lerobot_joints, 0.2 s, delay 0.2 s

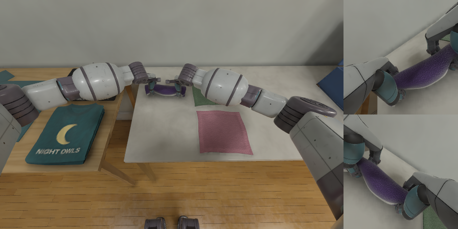R joints 84 32 -76 93 34 -66 62, 806 -42 20, -1 4 -100, 100 7 -1, 20, tips 23 41 152, 30 80 154, 6 83 154. L joints 92 40 -87 93 41 -57 63, 821 127 23, 0 -4 -100, -100 6 0, 19, tips 23 -41 152, 30 -80 154, 6 -82 153. Torso joints 473. Base. Head 0 54. Camera 192 0 624, 58 0 -81, 0 -100 0
{"right_j1.pos": 83.8, "right_j2.pos": 32.0, "right_j3.pos": -76.4, "right_j4.pos": 92.7, "right_j5.pos": 34.2, "right_j6.pos": -66.5, "right_j7.pos": 62.0, "right_grip.pos": 16, "right_thumb_x.pos": 23.4, "right_thumb_y.pos": 41.4, "right_thumb_z.pos": 151.7, "right_index_x.pos": 29.9, "right_index_y.pos": 79.9, "right_index_z.pos": 154.1, "right_middle_x.pos": 5.5, "right_middle_y.pos": 82.9, "right_middle_z.pos": 153.6, "left_j1.pos": 92.0, "left_j2.pos": 40.1, "left_j3.pos": -87.3, "left_j4.pos": 92.6, "left_j5.pos": 40.7, "left_j6.pos": -56.9, "left_j7.pos": 63.2, "left_grip.pos": 16, "left_thumb_x.pos": 22.7, "left_thumb_y.pos": -41.5, "left_thumb_z.pos": 151.7, "left_index_x.pos": 30.3, "left_index_y.pos": -80.0, "left_index_z.pos": 153.7, "left_middle_x.pos": 6.3, "left_middle_y.pos": -81.8, "left_middle_z.pos": 153.2, "t1.pos": 472.6, "forward.pos": 0.0, "left.pos": 0.0, "turn_left.pos": 0.0, "pan.pos": 0.0, "tilt.pos": 54.4}

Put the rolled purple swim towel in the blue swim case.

{"right_j1.pos": 84.7, "right_j2.pos": 32.2, "right_j3.pos": -75.7, "right_j4.pos": 93.5, "right_j5.pos": 35.2, "right_j6.pos": -67.8, "right_j7.pos": 61.4, "right_grip.pos": 2, "right_thumb_x.pos": 22.3, "right_thumb_y.pos": 49.3, "right_thumb_z.pos": 149.7, "right_index_x.pos": 29.8, "right_index_y.pos": 72.1, "right_index_z.pos": 152.1, "right_middle_x.pos": 5.7, "right_middle_y.pos": 79.9, "right_middle_z.pos": 152.8, "left_j1.pos": 92.8, "left_j2.pos": 40.8, "left_j3.pos": -86.6, "left_j4.pos": 94.5, "left_j5.pos": 41.5, "left_j6.pos": -58.5, "left_j7.pos": 63.0, "left_grip.pos": 3, "left_thumb_x.pos": 22.6, "left_thumb_y.pos": -49.2, "left_thumb_z.pos": 149.7, "left_index_x.pos": 30.0, "left_index_y.pos": -72.7, "left_index_z.pos": 151.7, "left_middle_x.pos": 6.4, "left_middle_y.pos": -79.6, "left_middle_z.pos": 152.7, "t1.pos": 472.6, "forward.pos": 0.1, "left.pos": -0.1, "turn_left.pos": 0.0, "pan.pos": 0.0, "tilt.pos": 54.6}
